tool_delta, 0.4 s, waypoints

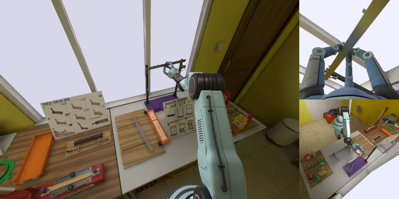R 143 384 863, -38 -15 91, 2 99 17, 15, tips 0 -27 147, 3 5 145, -12 6 143. Base. Camera 1578, 0 66 75, 100 0 0

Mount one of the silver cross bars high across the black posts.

R499500503500500500485t500512496i497487494m500497499
